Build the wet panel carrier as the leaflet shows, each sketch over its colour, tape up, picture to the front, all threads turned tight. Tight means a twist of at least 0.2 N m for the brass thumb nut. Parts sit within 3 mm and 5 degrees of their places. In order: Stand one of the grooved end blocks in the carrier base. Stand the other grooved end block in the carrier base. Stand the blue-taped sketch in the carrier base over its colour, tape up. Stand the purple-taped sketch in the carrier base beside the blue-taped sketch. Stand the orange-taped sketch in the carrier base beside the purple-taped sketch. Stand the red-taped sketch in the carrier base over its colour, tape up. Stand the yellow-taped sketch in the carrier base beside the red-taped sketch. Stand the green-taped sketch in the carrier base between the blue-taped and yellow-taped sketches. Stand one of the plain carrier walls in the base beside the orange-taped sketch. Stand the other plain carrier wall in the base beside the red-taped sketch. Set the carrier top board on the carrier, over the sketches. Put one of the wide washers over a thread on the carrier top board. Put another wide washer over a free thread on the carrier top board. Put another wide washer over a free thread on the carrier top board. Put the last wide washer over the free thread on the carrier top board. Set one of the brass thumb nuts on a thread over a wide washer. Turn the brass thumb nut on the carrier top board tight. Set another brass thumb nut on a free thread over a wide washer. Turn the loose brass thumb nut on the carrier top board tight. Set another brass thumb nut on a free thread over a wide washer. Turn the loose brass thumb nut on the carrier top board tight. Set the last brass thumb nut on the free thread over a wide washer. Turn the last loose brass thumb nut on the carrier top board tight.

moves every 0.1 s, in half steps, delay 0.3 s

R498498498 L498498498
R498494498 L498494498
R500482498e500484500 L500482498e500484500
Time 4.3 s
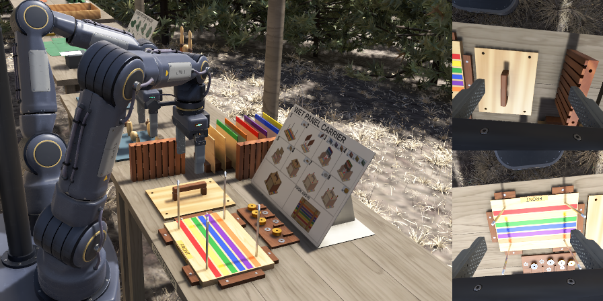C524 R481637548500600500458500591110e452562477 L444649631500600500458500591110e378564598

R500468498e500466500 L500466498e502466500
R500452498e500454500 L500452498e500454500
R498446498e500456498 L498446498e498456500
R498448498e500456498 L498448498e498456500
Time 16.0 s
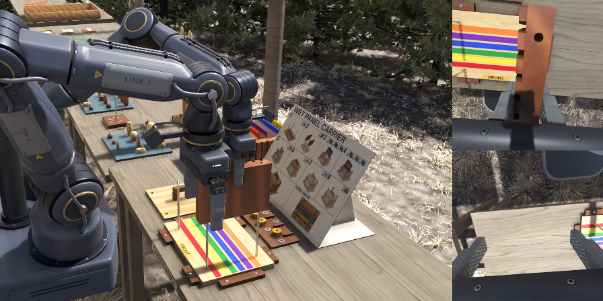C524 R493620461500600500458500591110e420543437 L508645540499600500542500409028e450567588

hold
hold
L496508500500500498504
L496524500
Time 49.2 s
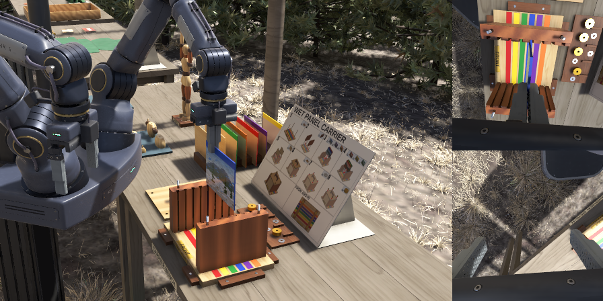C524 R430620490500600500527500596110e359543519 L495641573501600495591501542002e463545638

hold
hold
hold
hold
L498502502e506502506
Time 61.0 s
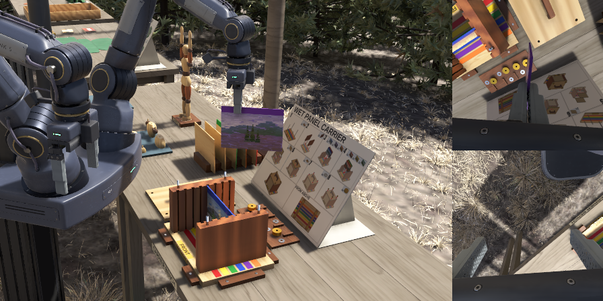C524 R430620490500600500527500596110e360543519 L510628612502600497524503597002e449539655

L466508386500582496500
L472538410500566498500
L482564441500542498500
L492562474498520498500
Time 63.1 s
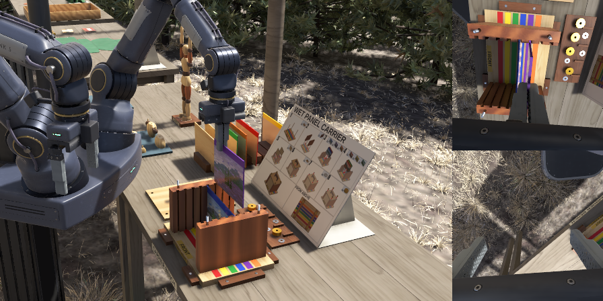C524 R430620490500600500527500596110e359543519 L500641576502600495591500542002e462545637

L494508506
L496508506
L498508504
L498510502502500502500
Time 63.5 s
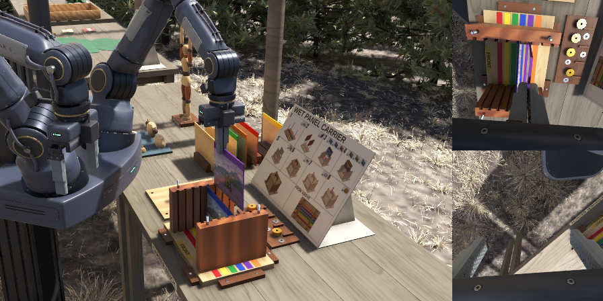C524 R430620490500600500527500596110e360543519 L500643576502600495591500542002e463545637

L500510500504500502500
L500510498506500502500
L500508498506500504500
L500506498
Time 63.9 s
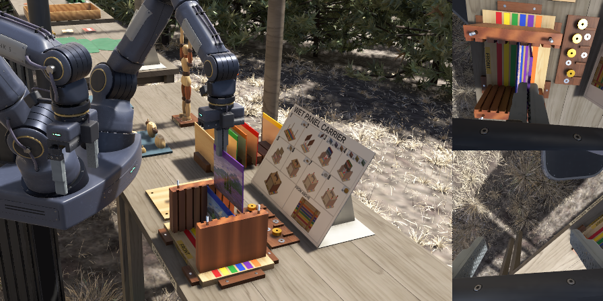C524 R430620490500600500527500596110e359543519 L500645576502600495591500542002e464546637

L500506500504500502500
hold
L498500502
hold
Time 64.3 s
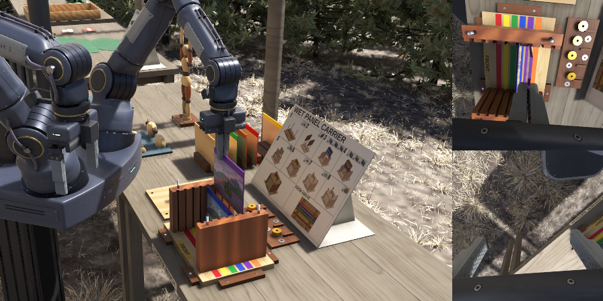C524 R430620490500600500527500596110e359543519 L501647576500600498591500542002e465547634

hold
L498512502
L498528502
L498550502
L498566502
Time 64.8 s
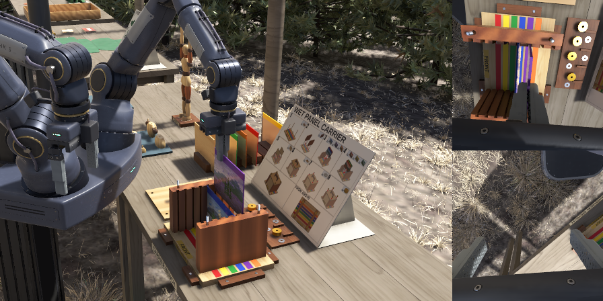C524 R430620490500600500527500596110e359543519 L501647575500600499591500542002e466548633

L498574502
L498574502
L498568502
L498560502
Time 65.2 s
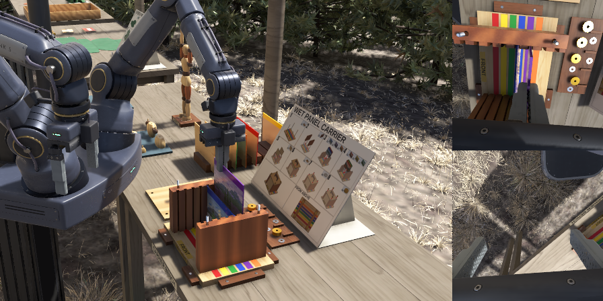C524 R430620490500600500527500596110e359543519 L501657575500600499591500542002e469551629

L498542502
L498524502500500500511
L498510502
hold
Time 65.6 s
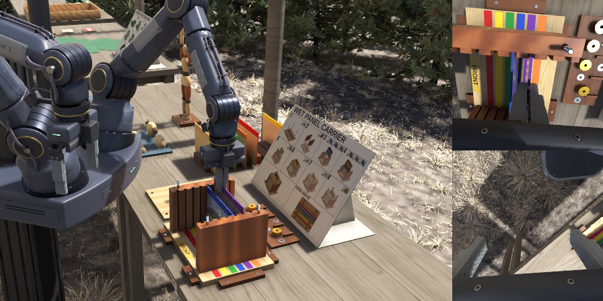C524 R430620490500600500527500596110e359543519 L501670575500600500591500542002e475557624

hold
hold
hold
L500484500
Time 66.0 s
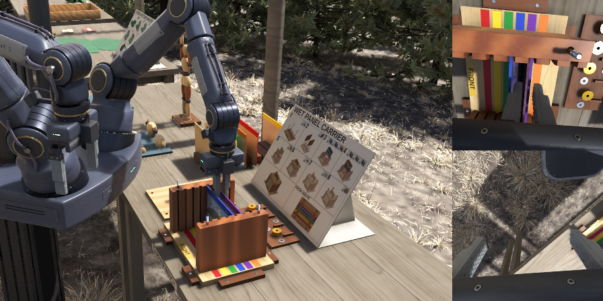C524 R430620490500600500527500596110e359543519 L501675575500600500591500542013e476559622

L500466502
L499440508500496500500
L499422520500488500511
L504428552500462500500
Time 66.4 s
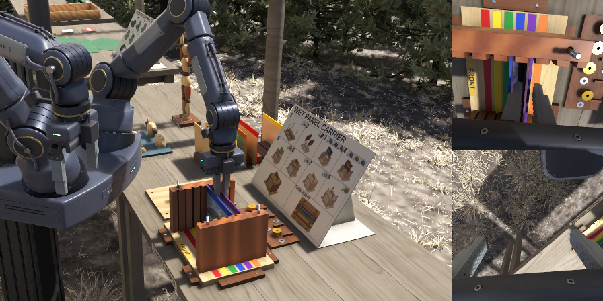C524 R430620490500600500527500596110e359543519 L501674575500600500591500542013e476558623

L510452587500436500500
L514482613500418502500
L517500623500408502500
L517510625500406500500
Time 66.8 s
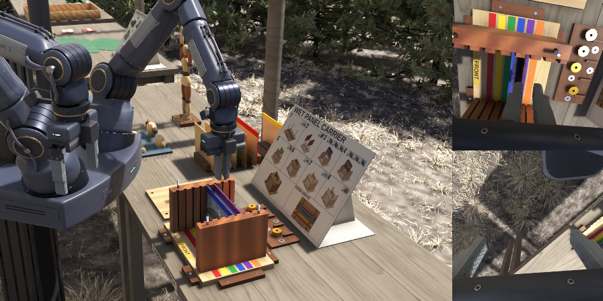C524 R430620490500600500527500596110e359543519 L501661580500600500585500553018e469551630

L515510627500404500500
L515510625500406500500
L517510627502406500500
L517510627502404500500
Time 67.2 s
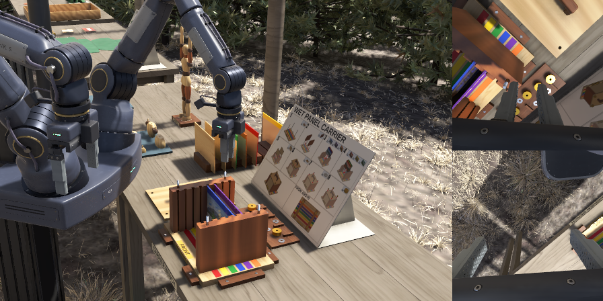C524 R430620490500600500527500596110e360543519 L504659601500600499544501590024e463545641

L515510627500404500500
L515510623500406500500
L517510629502404500500
L517508623502406500500
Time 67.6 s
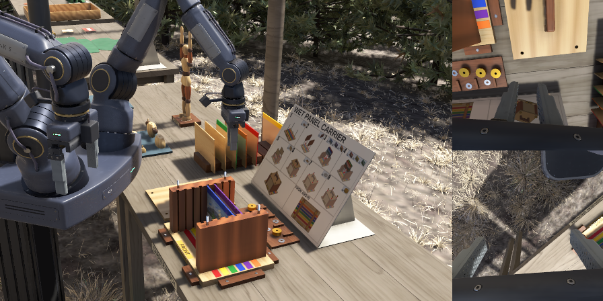C524 R430620490500600500527500596110e360543519 L508662631500600500468500595024e460544649

L517510627502404500500
L517510627500404500500
L515510623500408500500
L514510613502414500500
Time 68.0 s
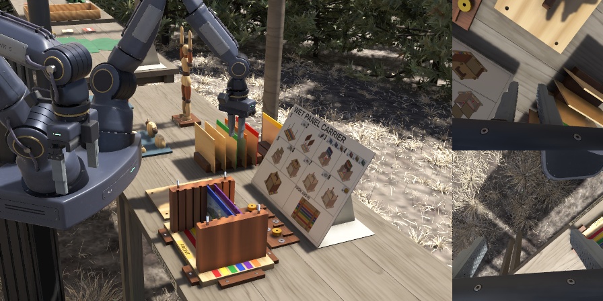C524 R430620490500600500527500596110e360543519 L511664653500600500420500560024e462545654

L513508603502422500500
L509506574500444498500
L503502546500466498500
L500500522502484500500
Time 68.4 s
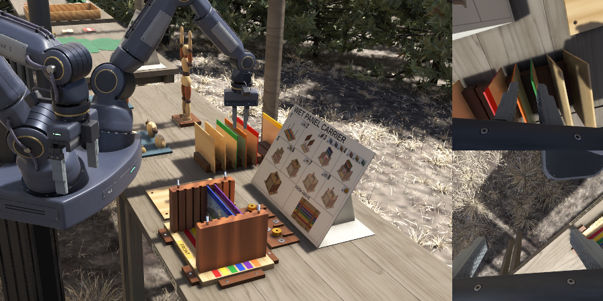C524 R430620490500600500527500596110e360543519 L516666683500600500401500487024e468551659

hold
hold
hold
hold
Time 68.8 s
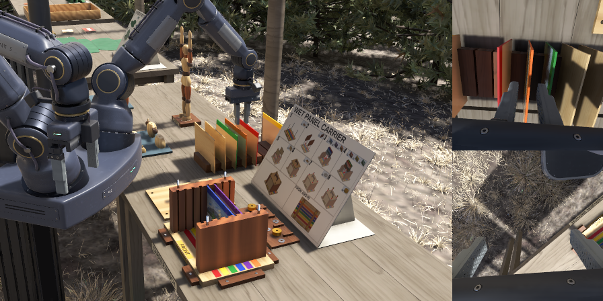C524 R430620491500600500527500596110e360543519 L517667694500600500409500458024e471554661

hold
hold
L498498498
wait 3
L498510500
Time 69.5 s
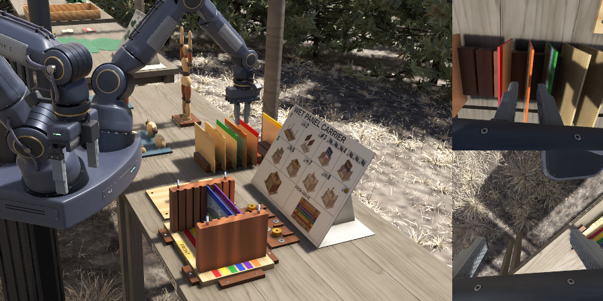C524 R430620490500600500527500596110e360543519 L517667694500600501409500459024e471554661

L496522500
L496536500
L498542500
L498538500
L498528500
